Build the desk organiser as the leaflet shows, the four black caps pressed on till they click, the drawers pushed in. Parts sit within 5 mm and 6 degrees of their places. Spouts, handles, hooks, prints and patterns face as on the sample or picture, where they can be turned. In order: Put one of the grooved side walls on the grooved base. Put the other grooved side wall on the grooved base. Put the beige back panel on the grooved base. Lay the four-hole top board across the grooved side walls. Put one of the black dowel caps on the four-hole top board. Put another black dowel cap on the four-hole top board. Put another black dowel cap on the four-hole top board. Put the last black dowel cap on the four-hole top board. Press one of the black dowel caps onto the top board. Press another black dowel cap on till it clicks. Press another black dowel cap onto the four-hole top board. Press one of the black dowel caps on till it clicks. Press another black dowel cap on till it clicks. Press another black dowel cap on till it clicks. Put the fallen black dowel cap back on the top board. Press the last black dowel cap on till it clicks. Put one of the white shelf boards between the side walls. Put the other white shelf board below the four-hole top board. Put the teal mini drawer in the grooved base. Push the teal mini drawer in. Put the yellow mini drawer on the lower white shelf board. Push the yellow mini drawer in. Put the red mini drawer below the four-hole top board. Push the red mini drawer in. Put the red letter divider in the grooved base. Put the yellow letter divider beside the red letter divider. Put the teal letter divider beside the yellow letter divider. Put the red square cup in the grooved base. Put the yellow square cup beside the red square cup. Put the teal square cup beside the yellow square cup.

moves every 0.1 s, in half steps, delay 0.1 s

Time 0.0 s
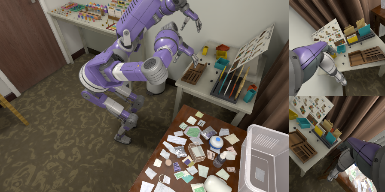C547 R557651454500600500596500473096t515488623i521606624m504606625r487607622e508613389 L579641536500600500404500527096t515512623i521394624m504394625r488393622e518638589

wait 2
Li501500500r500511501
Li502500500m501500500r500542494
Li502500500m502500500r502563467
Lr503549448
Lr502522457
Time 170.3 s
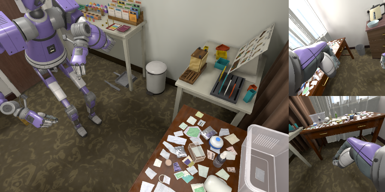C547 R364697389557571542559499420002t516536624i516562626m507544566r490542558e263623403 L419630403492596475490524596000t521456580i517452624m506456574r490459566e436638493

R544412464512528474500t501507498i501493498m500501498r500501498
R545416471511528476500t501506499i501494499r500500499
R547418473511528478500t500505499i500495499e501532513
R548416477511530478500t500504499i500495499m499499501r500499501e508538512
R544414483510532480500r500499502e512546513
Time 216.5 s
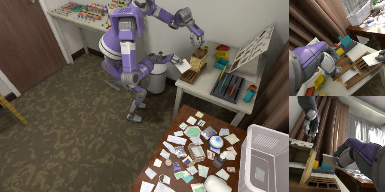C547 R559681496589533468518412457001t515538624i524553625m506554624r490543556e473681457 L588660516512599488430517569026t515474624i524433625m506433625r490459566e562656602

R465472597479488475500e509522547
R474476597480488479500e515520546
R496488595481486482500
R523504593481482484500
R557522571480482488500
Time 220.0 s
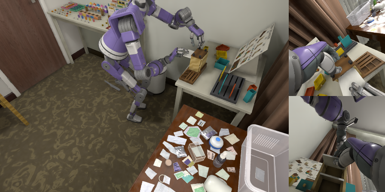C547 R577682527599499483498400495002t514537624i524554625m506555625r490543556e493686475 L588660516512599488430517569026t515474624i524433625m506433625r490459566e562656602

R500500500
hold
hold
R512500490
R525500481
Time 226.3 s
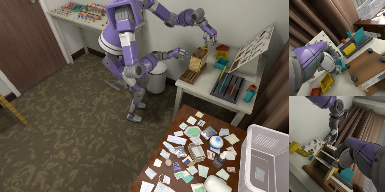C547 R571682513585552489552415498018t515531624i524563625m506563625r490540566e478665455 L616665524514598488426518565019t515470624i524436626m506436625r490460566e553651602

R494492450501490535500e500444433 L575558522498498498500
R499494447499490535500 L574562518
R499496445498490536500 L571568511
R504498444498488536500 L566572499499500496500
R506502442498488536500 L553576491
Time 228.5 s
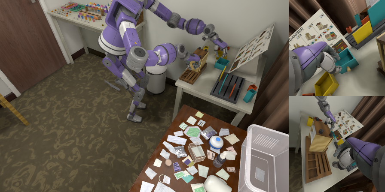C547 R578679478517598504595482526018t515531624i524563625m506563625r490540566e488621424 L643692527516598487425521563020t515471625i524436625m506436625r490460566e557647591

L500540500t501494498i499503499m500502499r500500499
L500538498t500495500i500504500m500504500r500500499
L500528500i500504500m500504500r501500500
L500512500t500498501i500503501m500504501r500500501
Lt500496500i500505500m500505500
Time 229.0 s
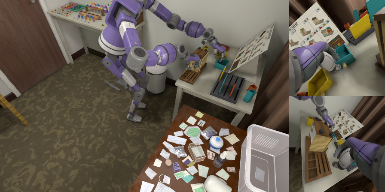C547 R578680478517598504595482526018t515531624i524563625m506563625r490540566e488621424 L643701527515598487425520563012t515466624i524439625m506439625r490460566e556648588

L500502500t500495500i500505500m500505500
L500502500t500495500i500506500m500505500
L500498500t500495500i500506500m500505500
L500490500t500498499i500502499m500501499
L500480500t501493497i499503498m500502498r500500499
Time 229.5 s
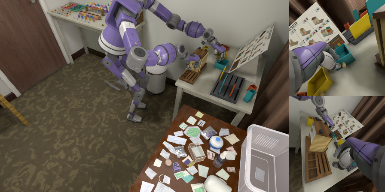C547 R578680478517598505595482526018t515531624i524563625m506563625r490540566e488621424 L643701527515598487425520563002t515462625i524446626m506445626r490460566e556648588

L500468500t501487495i498504497m499504497r500500497
L500468500t502486495i498506497m499506497
L500482500t502488496r500500497
Li499507498r500500497
Lr500500497
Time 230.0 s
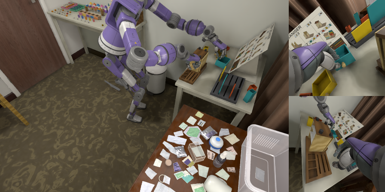C547 R578680478517598505595482526018t515531624i524563625m506563625r490540566e488621424 L643695527515598487425520563000t515460624i523445625m506445625r490460563e556648590

hold
Lr500499497
hold
L495480503498502500500
L483438511498506502500r500499498
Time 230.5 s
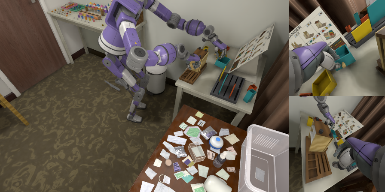C547 R578680478517598505595482526018t515531624i524563625m506563625r490540566e488621424 L643695527515598487425520563000t515460624i524446626m506445625r490459558e557648590

L474404517495512505500
L471394521492522511500
L467392522489532514500r500499499
L463394521489534514500
L455398521489532514500
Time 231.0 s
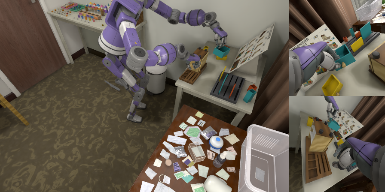C547 R578680478517598505595482526018t515531624i524563625m506563625r490540566e488621424 L635670532505598479436520575000t515460624i524446626m506445625r490457556e559644601

L446404521489530512500
L433416525491528512500e501480543
L417440527494522511500e489496553
L402468530494518507500e471516561
L393496531495512505500
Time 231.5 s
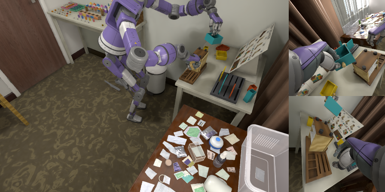C547 R578680478517598505595482526018t515531624i524563625m506563625r490540566e488621424 L617649538491596472453521586000t515460624i524446626m506445625r490457556e560638611

L393514531495508503500
L391520532496502501500
L391520532498496500500
L390528528501490496500
L405546513501486494500
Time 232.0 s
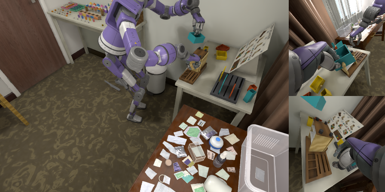C547 R578680478517598505595482526018t515531624i524563625m506563625r490540566e488621424 L589653546492595470455524586000t515460624i524446626m506445625r490457556e544646630

L425574497504482493500
L450594483504478491500
L466604477504474489500
L475608472505470487500e412570463
L479606471505468485500
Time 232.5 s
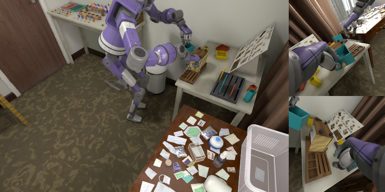C547 R578680478517598505595482526018t515531624i524563625m506563625r490540566e488621424 L574675544506596473441525576000t515460624i524446626m506445625r490457556e523656637

L488600471505470485500
L502582472504478489500t501489496i498508497
L511554478504486493500
L509530488
L505510497
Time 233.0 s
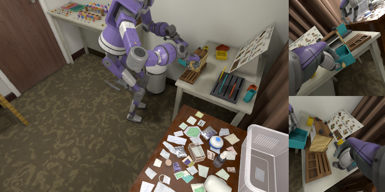C547 R578680478517598505595482526018t515531624i524563625m506563625r490540566e488621424 L574696537520596479429529564000t515460624i524446626m506445625r490457556e505670623

L502504500
hold
hold
L505502497500496502500
L509506494497494505500
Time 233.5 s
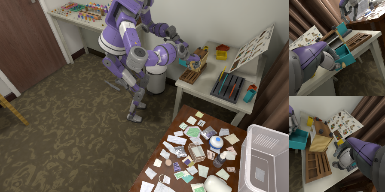C547 R578680478517598505595482526018t515531624i524563625m506563625r490540566e488621424 L574696537520596479429529564000t515460624i524446626m506445625r490457556e504671622

L514504493
L514502493500500502500
L513500499
L512500502
L512498501
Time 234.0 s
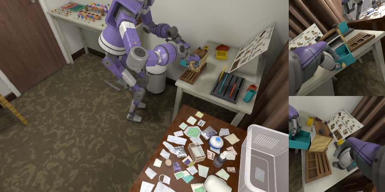C547 R578680478517598505595482526018t515531624i524563625m506563625r490540566e488621424 L577697536518596479427528562000t515460624i524446626m506445625r490457556e507671620

L512498492500498500500
L506500481500488500500
L501500476500480500500
L497500483500484500500
hold
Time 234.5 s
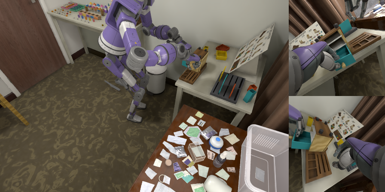C547 R578680478517598504595482526018t515531624i524563625m506563625r490540566e488621424 L579697532520596480421528555000t514460624i524446625m506445625r490457556e506674613

hold
hold
hold
L519498486500498500500
L536498473500496502500t502491497i499505498m500504498
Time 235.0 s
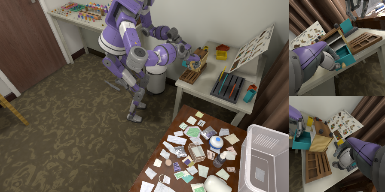C547 R578680478517598505595482526018t515531624i524563625m506563625r490540566e488621424 L580697532520596481421528554000t514460624i524446625m506445625r490457556e505675612

L527500477t501497499i500502499m500501499
L510500490t500501500i500499500m500499500
Lt500501500i500499500m500499500
Lt500502500i500498500m500498500
Lt500502500i500498500m500498500
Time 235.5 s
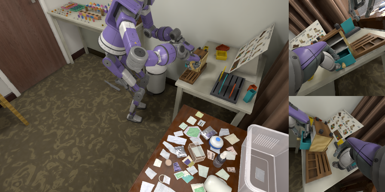C547 R578679478517598504595482526018t515531624i524563625m506563625r490540566e488621424 L584697528520596481419527553003t514462624i524445626m506443625r490457556e509675606

Lt500505500i500494500m500495500r500501501
Lr500501505
Lr500501505
Lr500501505
L500496500t501501500r500501505
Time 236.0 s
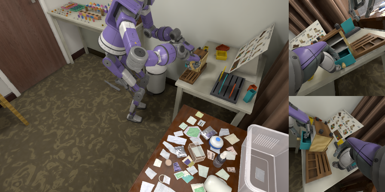C547 R578680478517598505595482526018t515531624i524563625m506563625r490540566e488621424 L584697528520596481420527553014t514467624i524439626m506438625r490458561e509675606

L500474502r500501504
L495454503r500501503
L474464509497502493500
L452486514497504487500
L439502520495504483500
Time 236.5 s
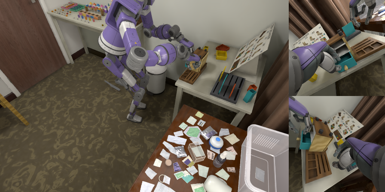C547 R578680478517598505595482526018t515531624i524563625m506563625r490540566e488621424 L581690529522595480421530553015t515468624i524438626m506438625r490460566e509675607

L441504520495504483500
L463522513497504487500
L489540502498502491500
L503550496
L505546495498500498500
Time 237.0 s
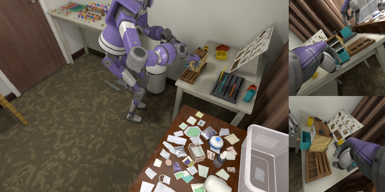C547 R578680478517598505595482526018t515531624i524563625m506563625r490540566e488621424 L572696532533591476426541554015t515468624i524438626m506438625r490460566e493674615

L509528494498500498500
L515510489
L525500481
L532500476
L534500474
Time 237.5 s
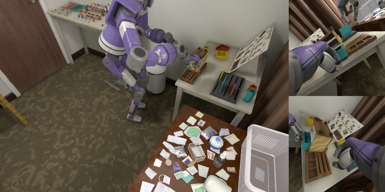C547 R578679478517598504595482526018t515531624i524563625m506563625r490540566e488621424 L576701529534591475427542554015t515468624i524439626m506438625r490460566e494675612

L531500478
L521498486
hold
hold
Li500499500
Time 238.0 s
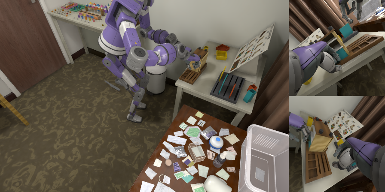C547 R578680478517598504595482526018t515531624i524563625m506563625r490540566e488621424 L581701525534591475427542554015t515468624i524439626m506438625r490460566e500676607

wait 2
L480486528t500503500i500497500m500497500
L467470559e480484567
L499462573
L547466569
L587474553504500501500
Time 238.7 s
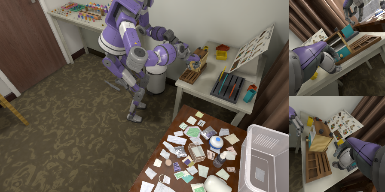C547 R578680478517598505595482526018t515531624i524563625m506563625r490540566e488621424 L578696535534591475427542554020t515471624i524436625m506436625r490460566e499673618

L605480536508500502500
L614482524511498504500
L613484518513496507500
L614484512511494506500
L614484512509490506500
